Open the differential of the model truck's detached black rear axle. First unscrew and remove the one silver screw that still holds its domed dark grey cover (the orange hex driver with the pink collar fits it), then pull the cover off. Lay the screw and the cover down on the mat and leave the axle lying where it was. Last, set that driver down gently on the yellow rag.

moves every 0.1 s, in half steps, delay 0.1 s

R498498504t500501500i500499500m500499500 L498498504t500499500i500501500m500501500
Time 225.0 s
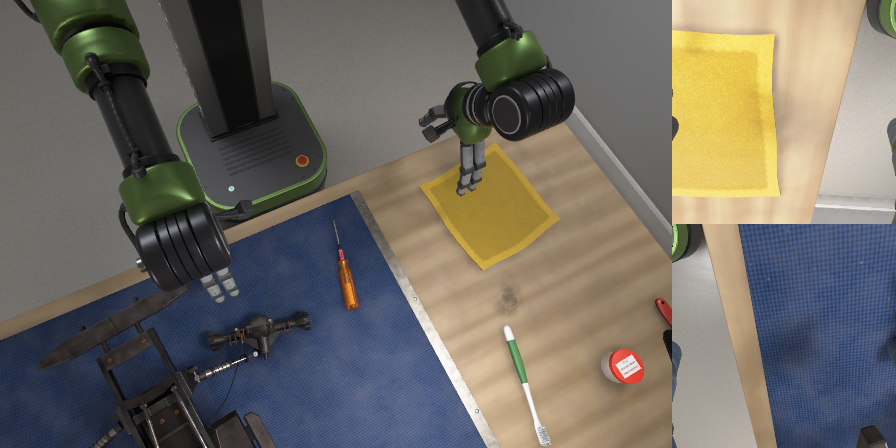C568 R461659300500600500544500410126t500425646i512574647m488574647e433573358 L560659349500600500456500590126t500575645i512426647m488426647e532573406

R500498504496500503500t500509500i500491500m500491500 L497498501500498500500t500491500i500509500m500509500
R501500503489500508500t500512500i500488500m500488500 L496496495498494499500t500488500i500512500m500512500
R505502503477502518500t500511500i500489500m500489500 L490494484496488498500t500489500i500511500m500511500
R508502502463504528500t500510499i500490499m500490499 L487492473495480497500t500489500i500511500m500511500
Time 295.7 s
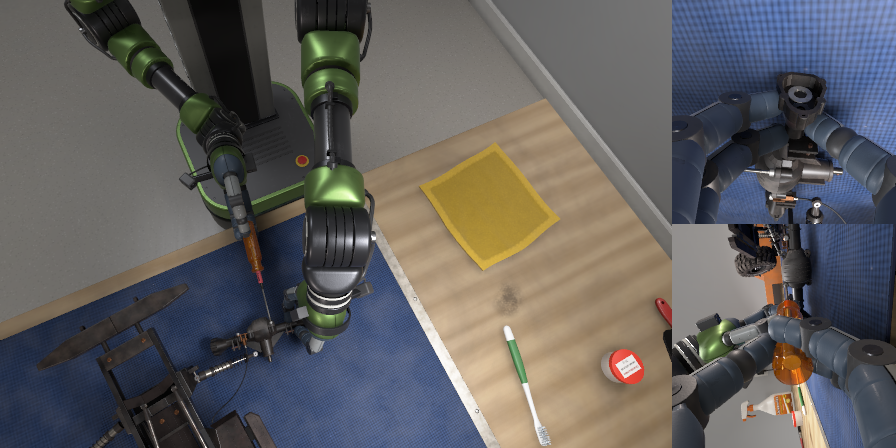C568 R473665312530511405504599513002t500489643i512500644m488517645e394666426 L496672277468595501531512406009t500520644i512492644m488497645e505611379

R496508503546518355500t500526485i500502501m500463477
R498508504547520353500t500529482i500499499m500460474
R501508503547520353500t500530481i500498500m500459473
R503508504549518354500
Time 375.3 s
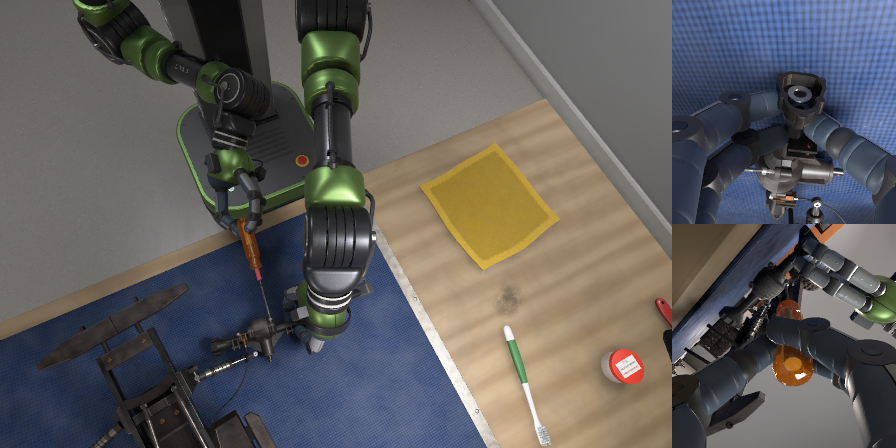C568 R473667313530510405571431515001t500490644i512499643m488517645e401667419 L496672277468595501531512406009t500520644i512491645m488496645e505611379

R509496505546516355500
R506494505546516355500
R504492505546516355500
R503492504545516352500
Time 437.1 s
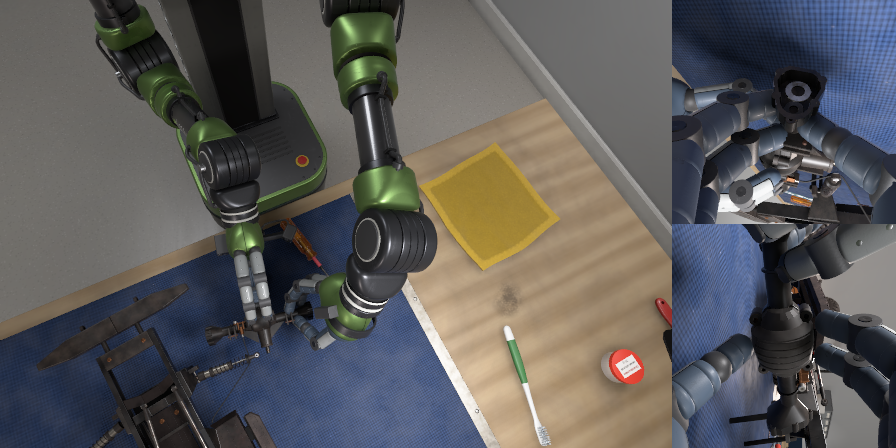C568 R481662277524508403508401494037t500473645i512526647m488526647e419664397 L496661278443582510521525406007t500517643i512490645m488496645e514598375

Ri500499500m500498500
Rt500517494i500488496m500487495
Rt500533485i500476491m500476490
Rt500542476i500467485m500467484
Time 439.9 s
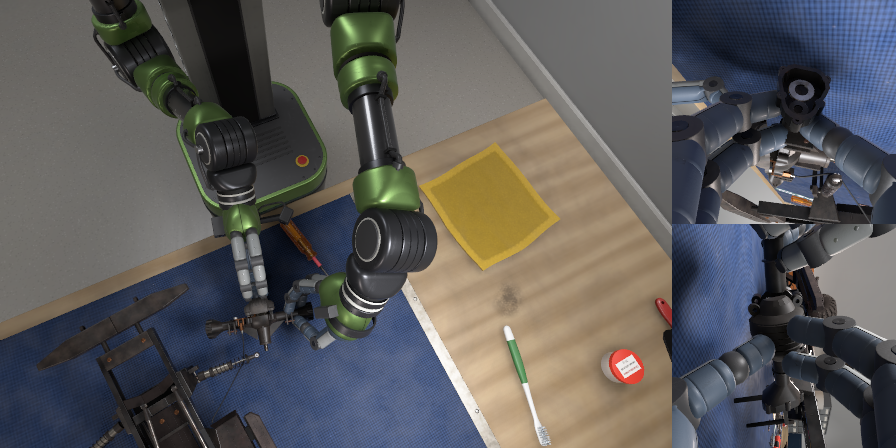C568 R479661285524508403508401494002t500487641i512512642m488499637e416665402 L496661278443582510521526406006t500518643i512492644m488497645e514598375

R497498514m500497500
hold
hold
hold
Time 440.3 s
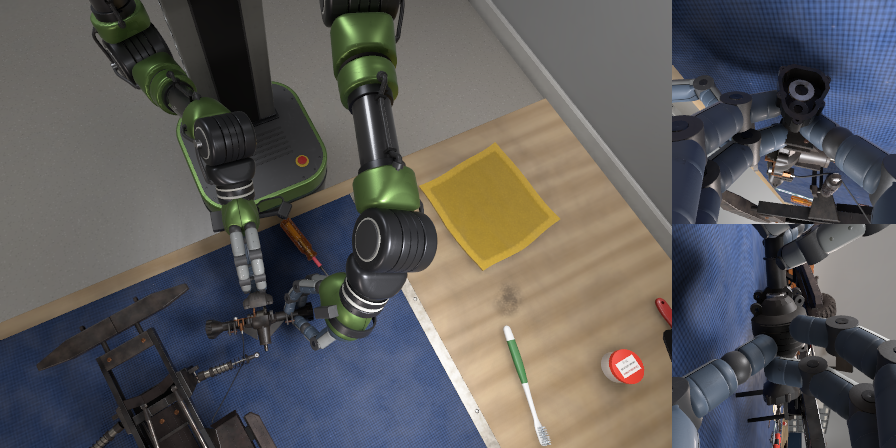C568 R479661287524508403508401494000t500487641i512512642m488495636e415666404 L496661278443582510521525406006t500518643i512492644m488497645e514598375

hold
hold
R500498500
hold
R501498498
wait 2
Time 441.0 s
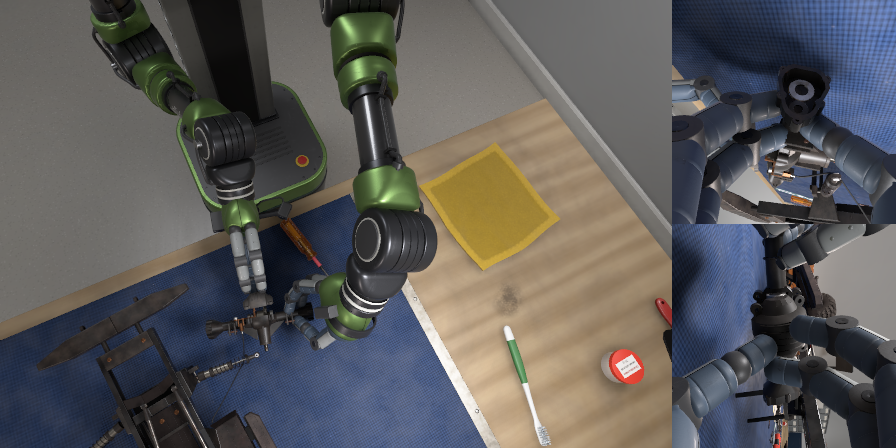C568 R479661287524508403508401494000t500487642i512512642m488495636e415666404 L496661278443582510521525406006t500518643i512492644m488497645e514598375

hold
hold
R499498506
R498498512
R496496521502502496500
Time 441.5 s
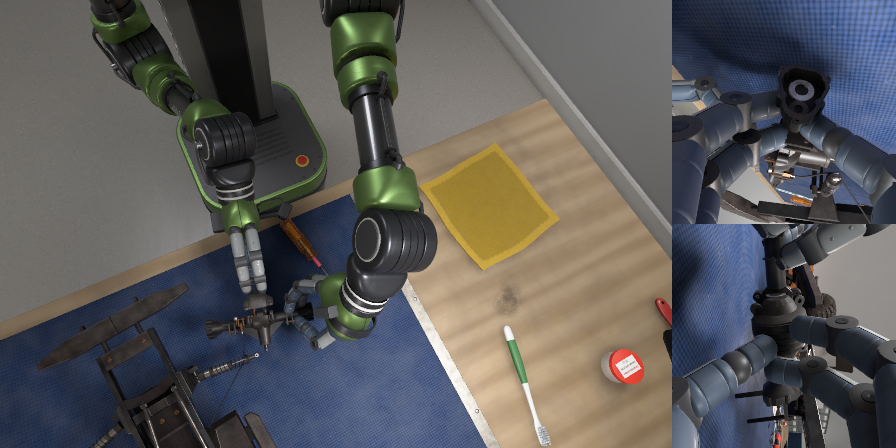C568 R479661287524508403508401494000t500487642i512512642m488495636e415666404 L496661278443582510521525406006t500518643i512492644m488497645e514598375

R495494527505506491500
R494492529510514480500
R496494529517522468500 L499498506
R498494526525532457500 L497504505496498498500
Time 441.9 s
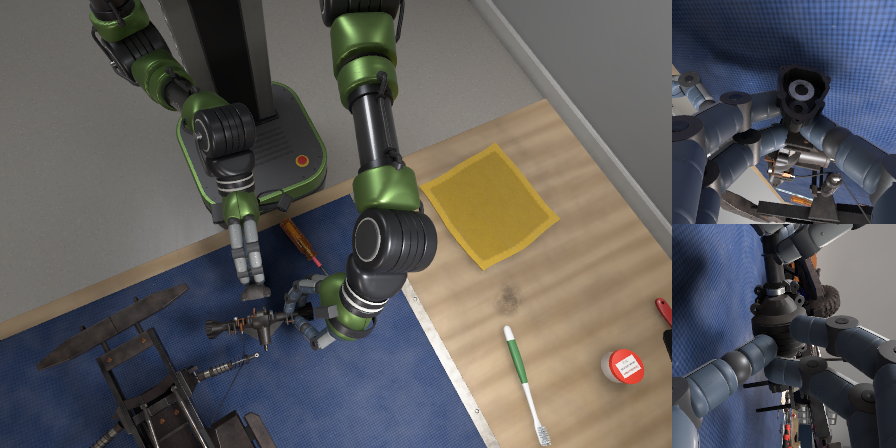C568 R478661290520510403501400490000t500487642i512512642m488495636e414666405 L496661278443582510521525406006t500518643i512492644m488497645e514598375

R500494522531540449500 L497508505495498497500
R502494517535546446500 L495514504491496495500
R503494515537550447500 L496516503491496495500
R505496512537552450500 L495518502489496494500
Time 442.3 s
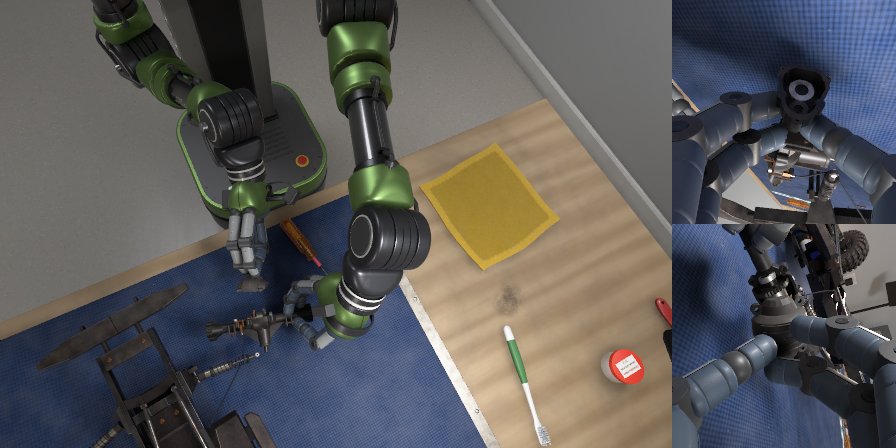C568 R477660293505521402474406478000t500487642i512512642m488495636e416665403 L496663278445583507522523405006t500518643i512492644m488497645e513604377

R504496509539554451500 L496520503489494494500i500529481
R505496507538558452500 L496520503489494494500
R505496507539560455500 L496520503489496494500
R506496505539560459500 L496516503491496495500
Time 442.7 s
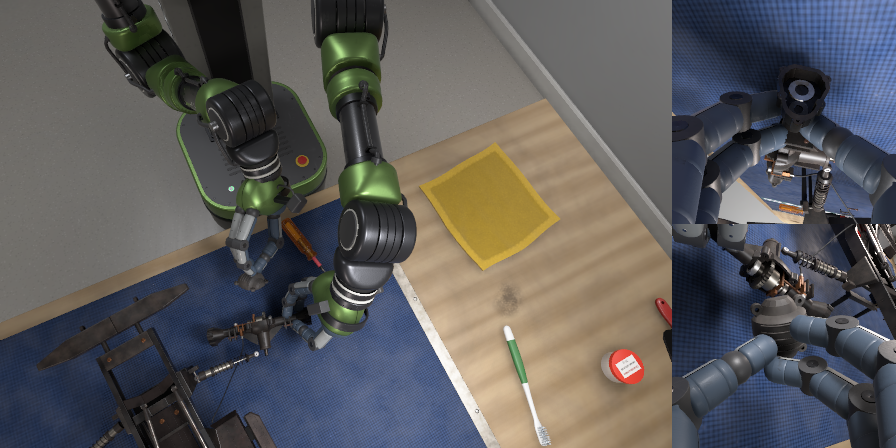C568 R478661295485543411442424472000t500487642i512512642m488495636e423663396 L495667278447585501526517405006t500518643i512492644m488497645e511613381

R505498507541562460500 L497516501
R505500507542562463500 L497512501
R505502512543564466500 L497510501
R506504514545562469500 L498508504497500501500
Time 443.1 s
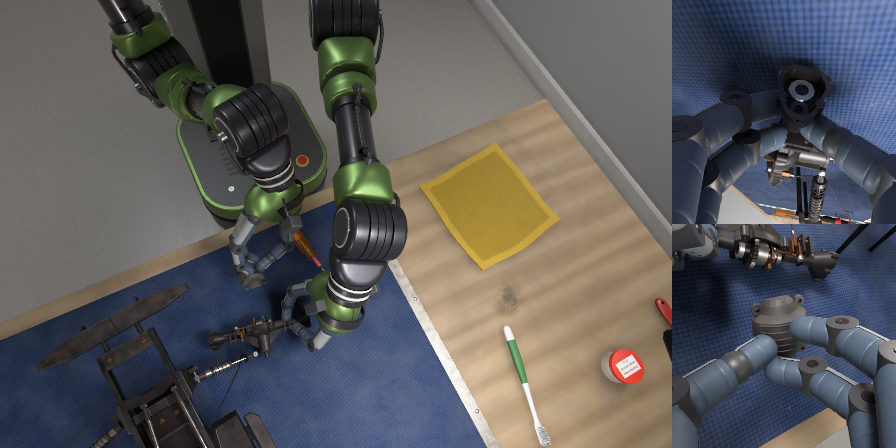C568 R478661296470567432418445482000t500487641i512512642m488495636e431658387 L495670277449586497528512405006t500518643i512492644m488497645e510617382

R505508516547562470500 L500506504
R506510519550562474500 L500504504
R508514524550560478500 L500502504
R508518524547554484500 L500500504500500500500
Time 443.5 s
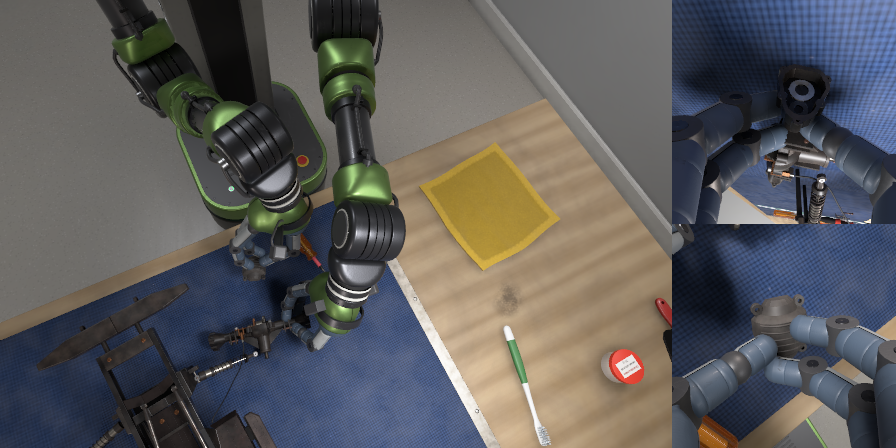C568 R479664299464588469407464504000t500487641i512512642m488495636e436652377 L495671277449586496528512405006t500518643i512492644m488497645e510618383

R507524522540546487500 Li500528482m500525484
R504526518530534491500
R502530513519522494500
R503526508509510496500
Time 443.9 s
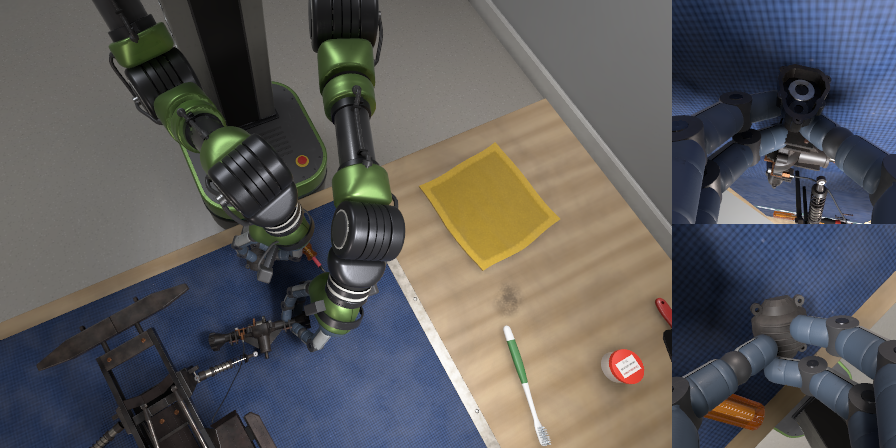C568 R480668303466594498408467520000t500487641i512512642m488495636e437648371 L495672277449586496528512405006t500518643i512492644m488497645e510618383

R500524504
hold
R499510502
hold
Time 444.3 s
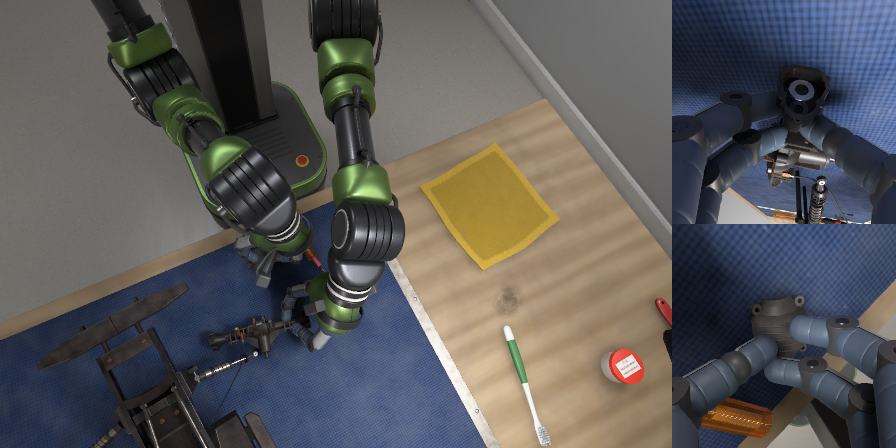C568 R480672304468595502408468522000t500487641i512512642m488495636e436649371 L495672277449586496528512405006t500518643i512492644m488497645e510618383

hold
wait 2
Rt500525485i500482493m500501500 Lt500482493i500515493m500513493
Rt500510495i500495499m500513506 Lt500501500i500501500m500501500
Rt500491502i500510503m500527509 Lt500501500i500499500m500499500
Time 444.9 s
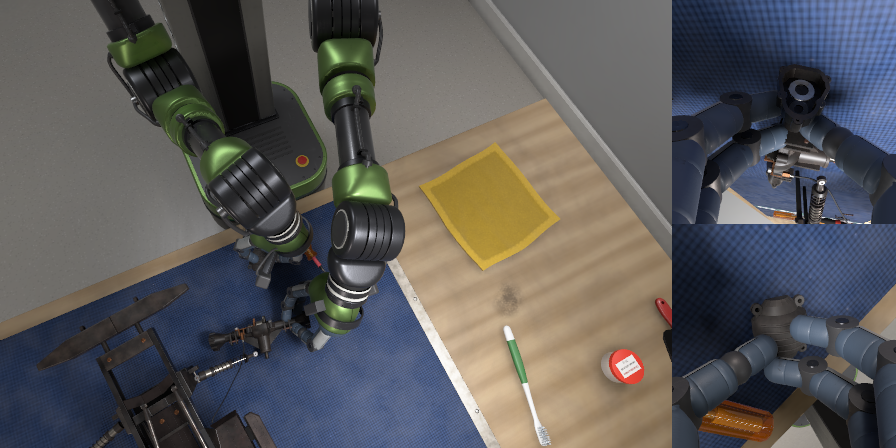C568 R480672304468595502408468522000t500487642i512512642m488495636e436649371 L495672277449586496528512405006t500518643i512492644m488497645e510618383

Rt500484504i500516504m500531509 Lt500502500i500498500m500497500
Rt500481504i500519505m500529508 Lt500502500i500496500m500496500
Rt500482503i500511502m500517503 Lt500508500i500488500m500487500
Rt500481503i500504500m500506501 Lt500513500i500486501m500481500
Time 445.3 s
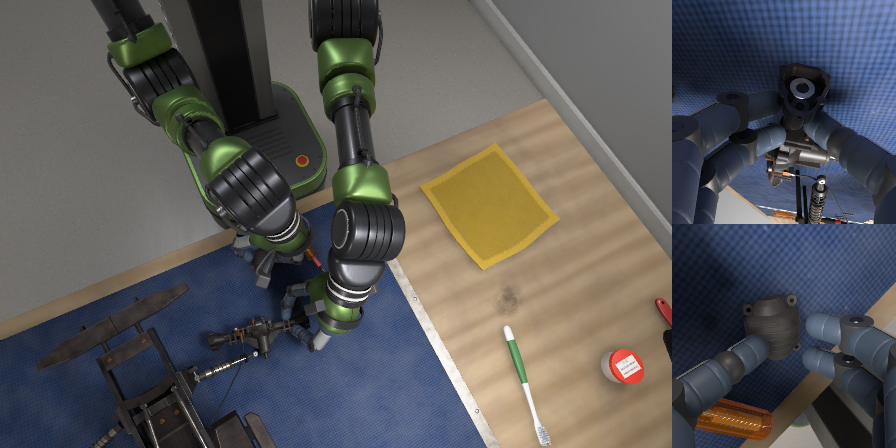C568 R480672304468595502408468522025t500481643i512525646m488523646e436649371 L495672277449586496528512405012t500521644i512490645m488494646e510618383

Rt500481503 Lt500514501i500488502m500483501
Rt500481503i500499500m500499500 L501500503t500508501i500493502m500488501
Rt500480503 Lt500500501i500496501
Rt500479503 Lt500494500
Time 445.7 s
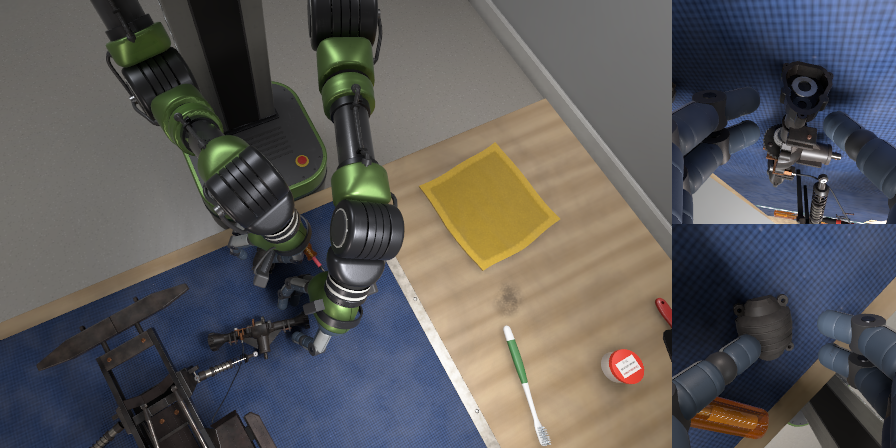C568 R480672304468595502408468521035t500477643i512528646m488529647e436648371 L494671277449586496528512405039t500533645i512477646m488478646e510618383

Rt500479503 Lt500493500
Rt500478503
Rt500477503
Rt500476503
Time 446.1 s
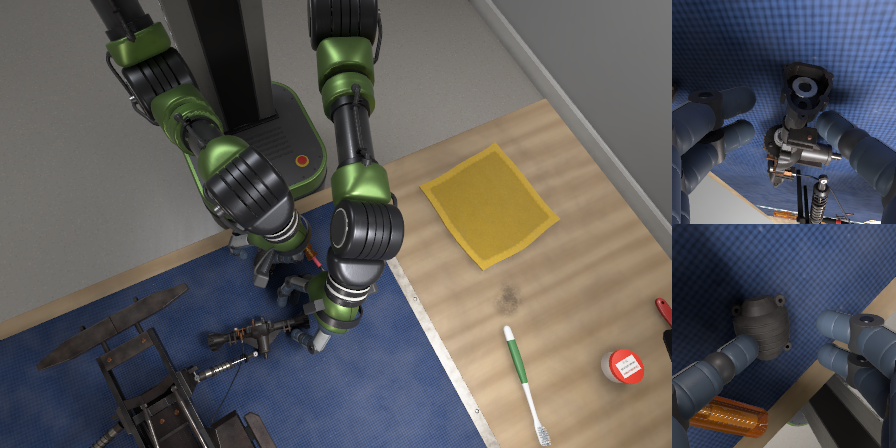C568 R480671304468595502408468521036t500475644i512528647m488528647e436648371 L494672277449586496528512405037t500528645i512474647m488474647e510618383

Rt500476503
Rt500475503
Rt500475503
Rt500474503 L503500499
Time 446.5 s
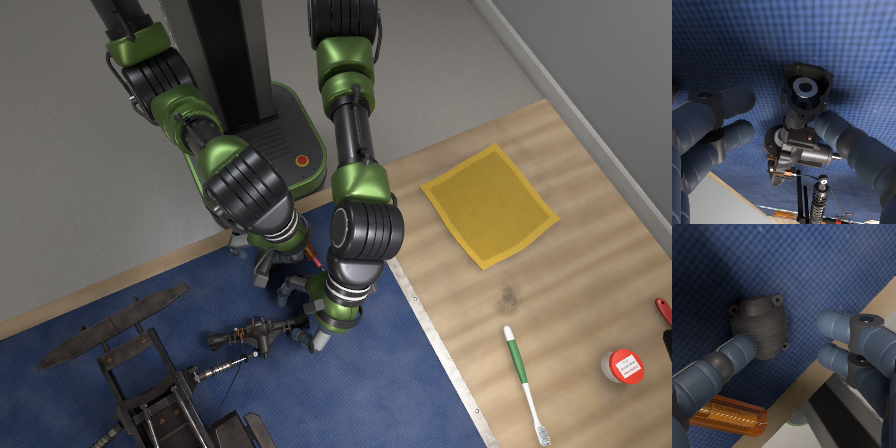C568 R480671304468595502408468521037t500474645i512528647m488528647e436648371 L494672277449586496528512405036t500528645i512474647m488474647e510618383

hold
Rt500474502
Rt500473502
hold
hold
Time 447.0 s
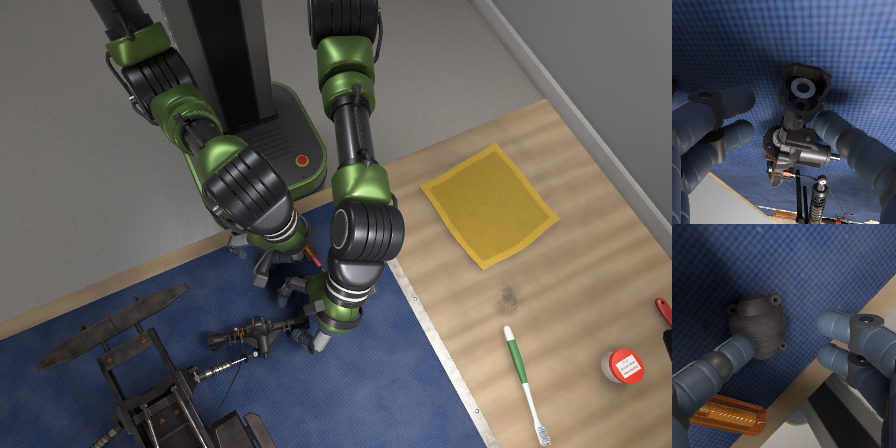C568 R479671304468595502408468521038t500473645i512528647m488528647e436648371 L495672277449586496528512405036t500528645i512474647m488474647e510617382

R506508501t500472502
R506506501
R506502501t500472501 L504500502
R506500501t500472501
R506496501
R505494503t500476500
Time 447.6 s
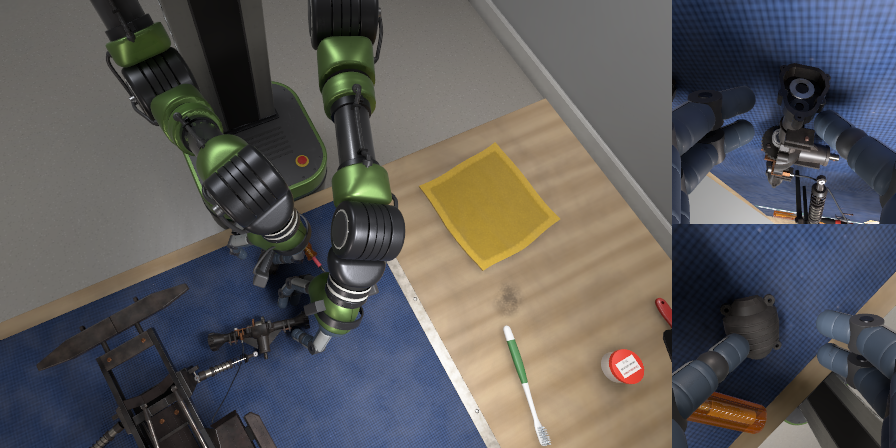C568 R480670304468595502408468521043t500468646i512528647m488528647e437648370 L495672277449586496528512405036t500528645i512474647m488474647e510617382

R505494503t500478500
R505496503t500482500
R504498502t500486500
Rt500489500
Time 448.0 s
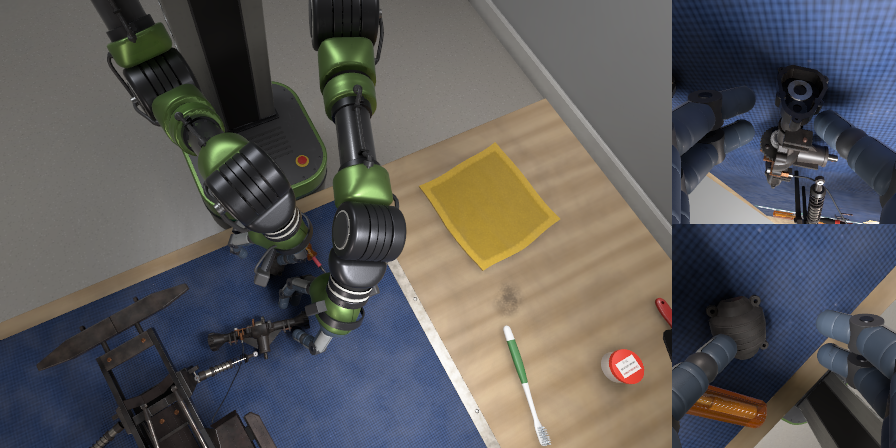C568 R480669304467594502408468521050t500461647i512528647m488528647e437648370 L495672277449586496528512405036t500528645i512474647m488474647e510617382

Rt500491500
Rt500494500
Rt500496500
Rt500498500
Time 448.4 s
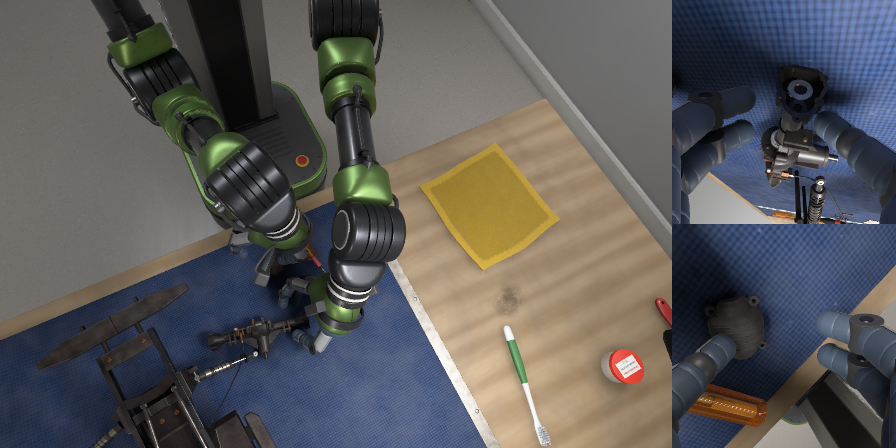C568 R480669304467594502408468521051t500461647i512528647m488528647e437648370 L495672277449586496528512405036t500528645i512474647m488474647e510617383

Rt500499500
Rt500501500
Rt500502500
Rt500503500
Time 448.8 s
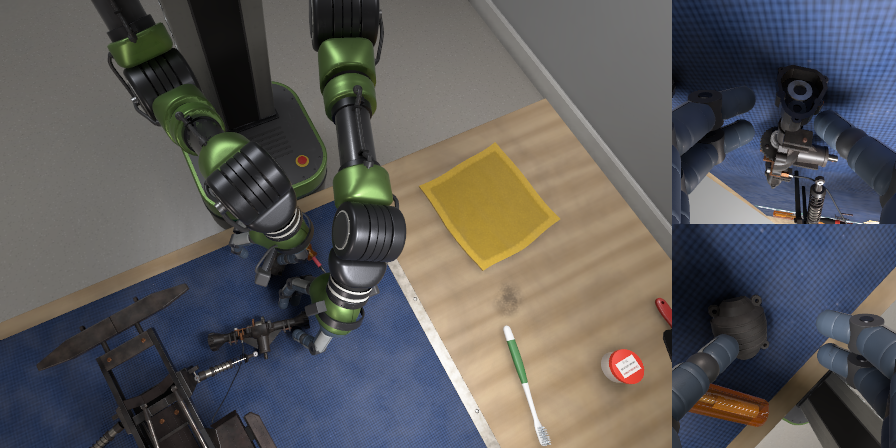C568 R480669304468595502408468522048t500463646i512528647m488528647e437648370 L495672277449586496528512405036t500528645i512474647m488474647e510617383

Rt500504500
Rt500504500
R498502504499500497500t500505500
R498504504498500495500t500504500
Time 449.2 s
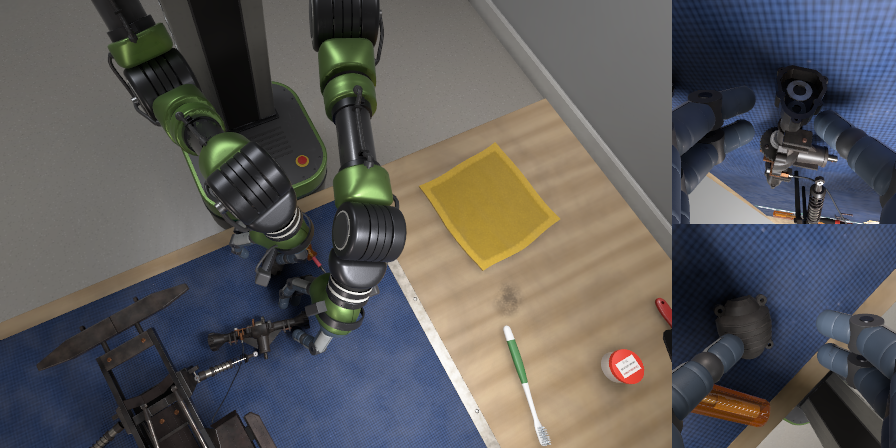C568 R480669304468595502408468522045t500466646i512528647m488528647e437648370 L495672277449586496528512405036t500528645i512474647m488474647e510617383

R496510503498500487500t500504500
R496514503496500482500
R494516503495500479500t500503499
R494518503496500478500
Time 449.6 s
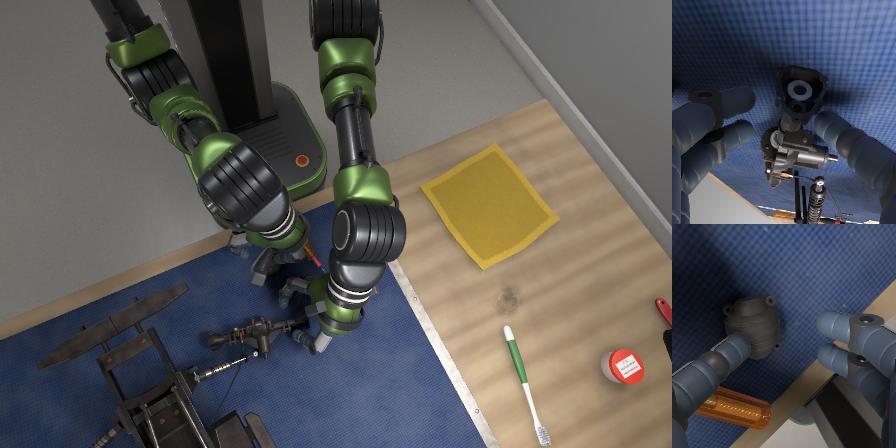C568 R480670304472596501406472522041t500470646i512528647m488528647e435650372 L495672277449586496528512405036t500528645i512474647m488474647e510617383

R491518504496500478500t500501500
R491520504494500477500
R494518503494500477500t500496501
R494518503494500477500t500494502
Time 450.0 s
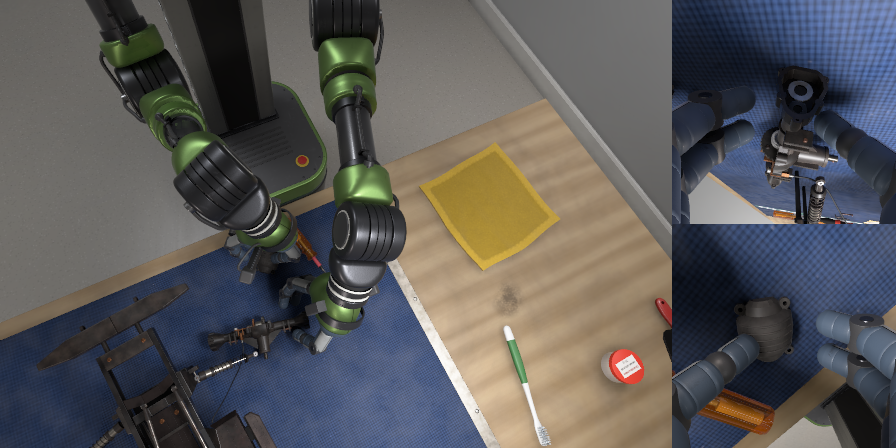C568 R480672304486599498403487523035t500476644i512528647m488528647e430653375 L495672277449586496528512405036t500528645i512474647m488474647e510617383

R495518504495500479500t500492502
R495516504495500484500t500491503
R495516504497500489500t500489504
Rt500487504
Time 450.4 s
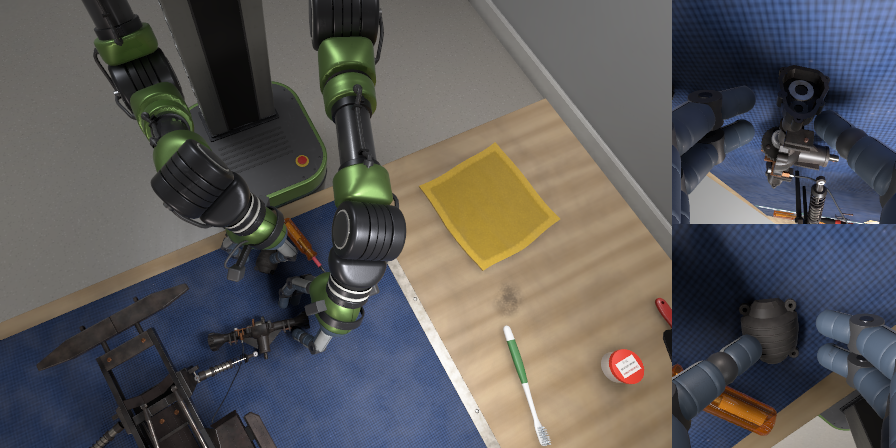C568 R480673304499600495403500523033t500478643i512528647m488528647e426656378 L495672277449586496528512405036t500528645i512474647m488474647e510617383

Rt500486504
Rt500485504
Rt500483505
Rt500482505
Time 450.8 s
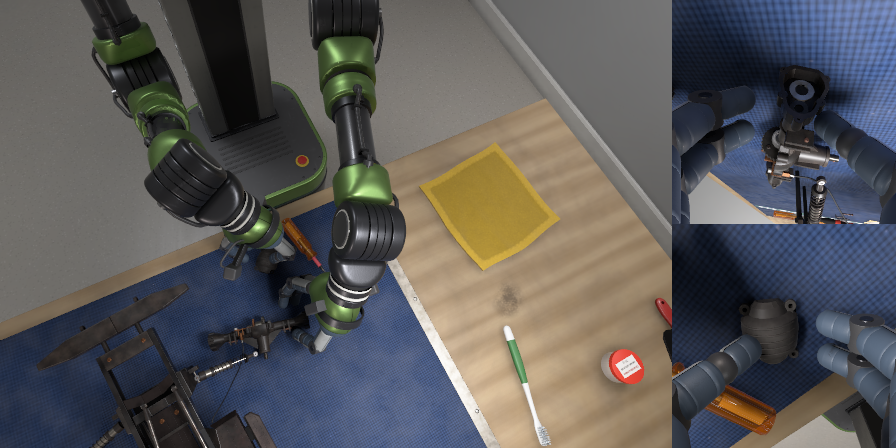C568 R479673304501600494403503523034t500477643i512528647m488528647e425657379 L495672277449586496528512405036t500528645i512474647m488474647e510617382

Rt500481505
R501512503t500480504
R501508503t500479504
R501502503t500478504
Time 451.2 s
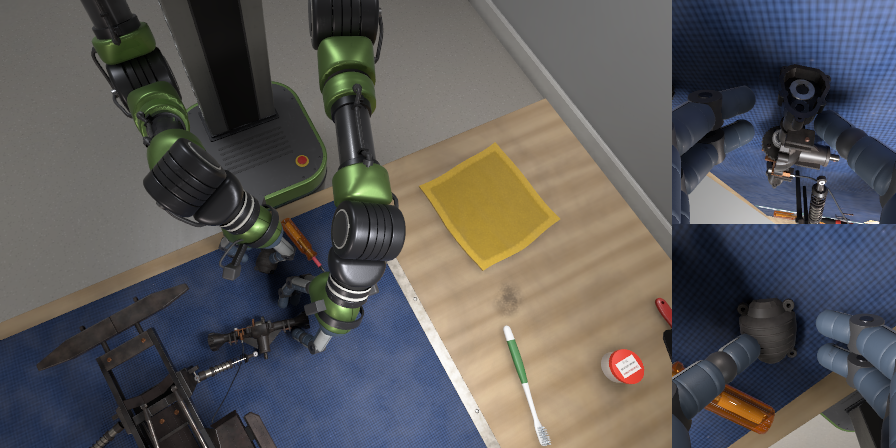C568 R479673304501600494403502523035t500476644i512528647m488528647e425656379 L495672277449586496528512405036t500528645i512474647m488474647e510617382

R501496503500500500500t500477504
R504490502t500476504
R504486500t500476503
R505488503 L501498503
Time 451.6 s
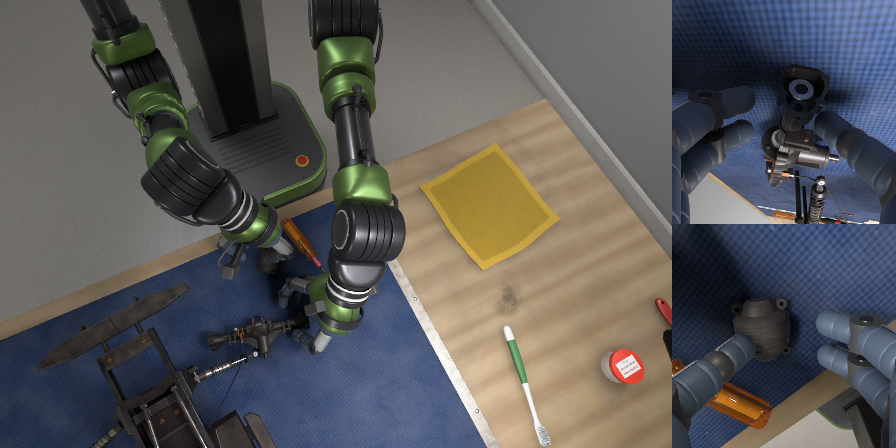C568 R479671304501600495403502523039t500472646i512528647m488528647e425656378 L495672277449586496528512405036t500528645i512474647m488474647e510617382

R504492502
R504496502t500486500
Rt500490500
Rt500494500
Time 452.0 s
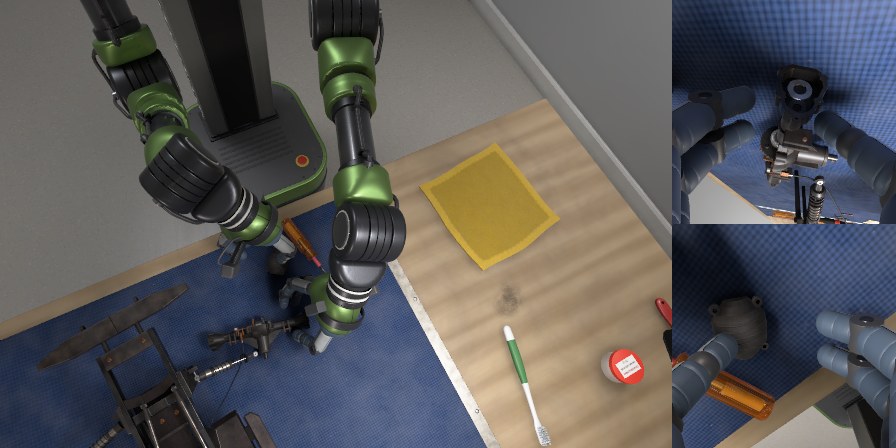C568 R479670304501600495403502523050t500461648i512528647m488528647e425656377 L495672277449586496528512405036t500528645i512474647m488474647e510617382

Rt500497500
Rt500499499
Rt500501499
Rt500502499
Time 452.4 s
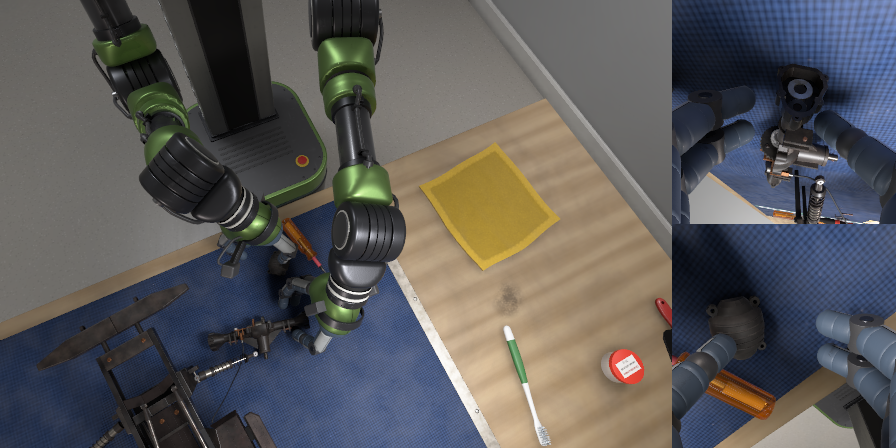C568 R479669304501600495403502523050t500461647i512528647m488528647e425656377 L495672277449586496528512405036t500528645i512474647m488474647e510617382

Rt500504500
Rt500505500
Rt500506500
Rt500507499
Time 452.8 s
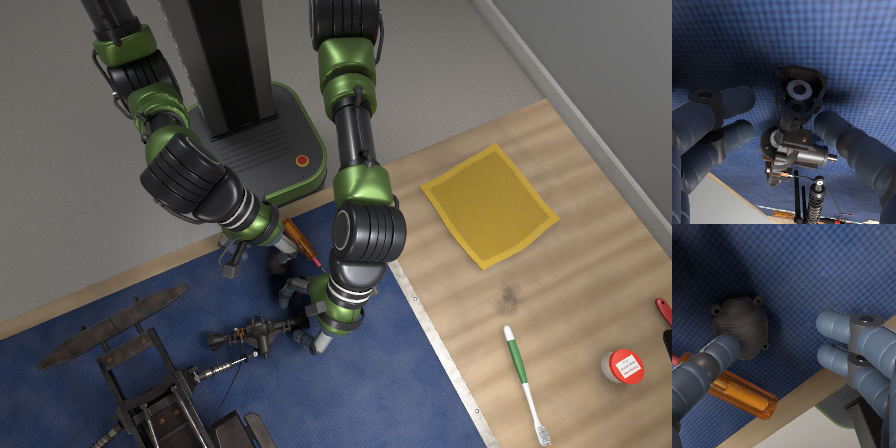C568 R480669304501600494403503523047t500464646i512528647m488528647e425656378 L495672277449586496528512405036t500528645i512474647m488474647e510617383

Rt500507499
R499500502502500505500t500507499
R501496503501500512500t500505499
R504494502503500520500
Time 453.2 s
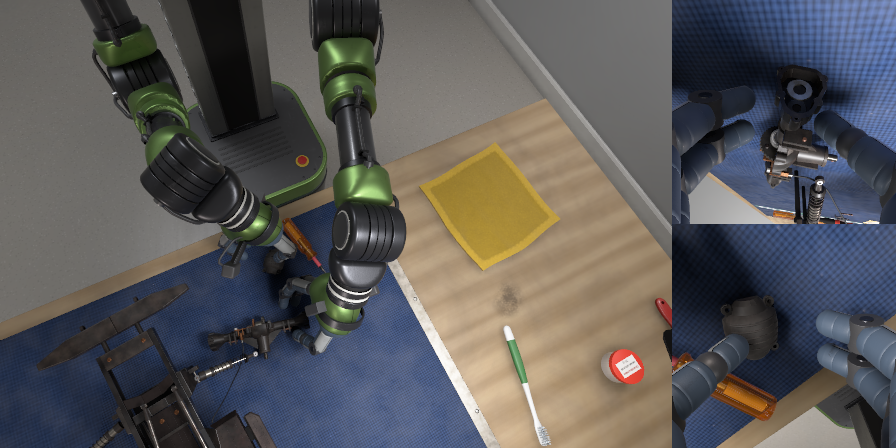C568 R479670304501600495403502523041t500470646i512528647m488528647e425656378 L495672277449586496528512405036t500528645i512474647m488474647e510617383

R505494503505500525500
R506494501506500528500
R506492501508500529500
R506492501507500531500
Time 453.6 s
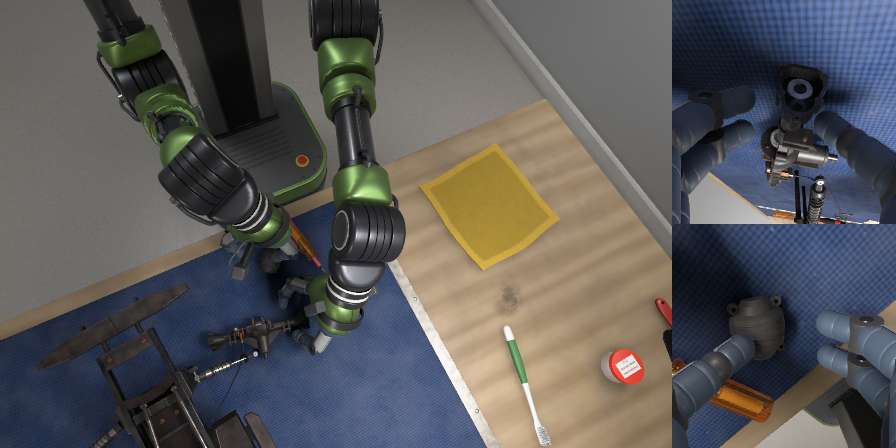C568 R479669304490599497403491523038t500473645i512528647m488528647e430653375 L495672277449586496528512405036t500528645i512474647m488474647e510617383

R506492501507500531500t500499500
R508492502507500531500
R508494502506500528500t500498501
R508492502504500522500
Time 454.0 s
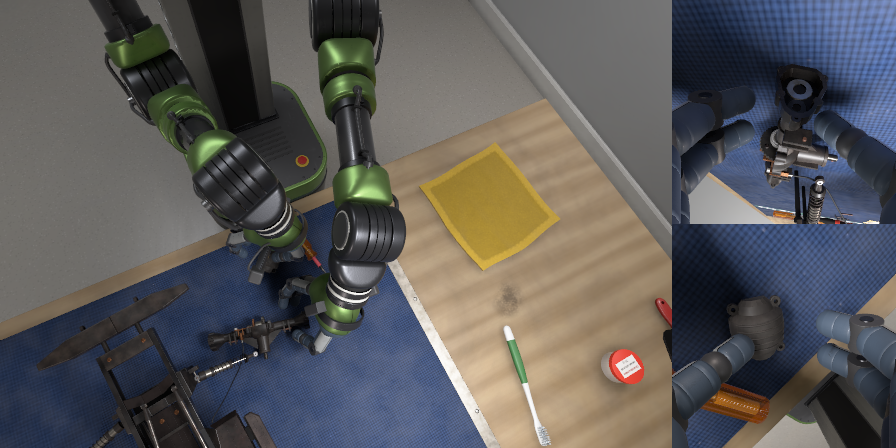C568 R480668304471596501407472522039t500472645i512528647m488528647e436649371 L495672277449586496528512405036t500528645i512474647m488474647e510617383

R507490499503500515500
R507488499
R507486499
R506488501
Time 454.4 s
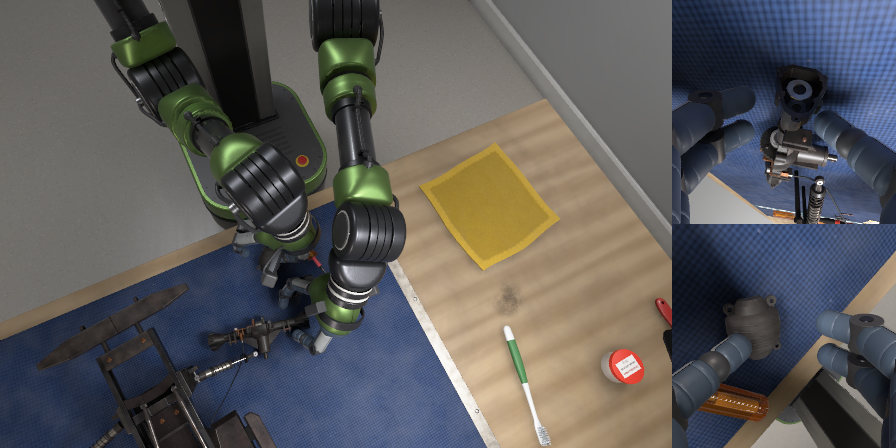C568 R481667303462592503410462521040t500471646i512528647m488528647e440645368 L495672277449586496528512405036t500528645i512474647m488474647e510617383

R505490503
R504492502
hold
hold
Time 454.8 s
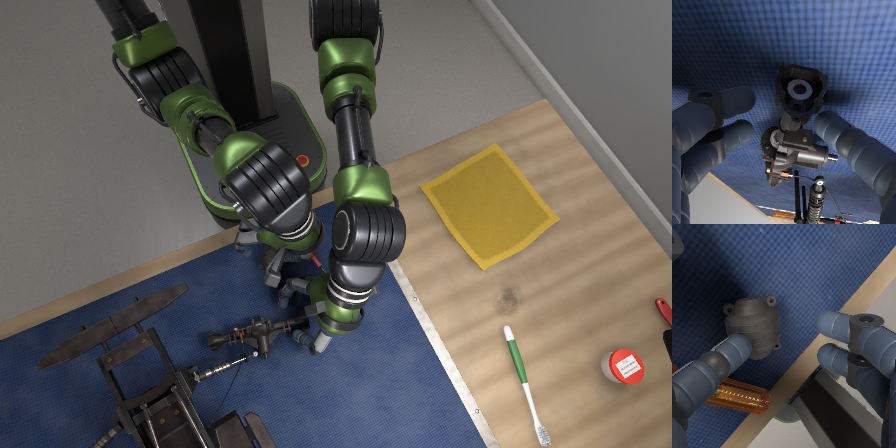C568 R482666303461592504410461521040t500471646i512528647m488528647e441644368 L495672277449586496528512405036t500528645i512474647m488474647e510617383

hold
Rt500500499 L503494504t500504500i500495500m500495500
L504488505t500508500i500492500m500492500
R499494502 L509476505
R499490502 L513464505
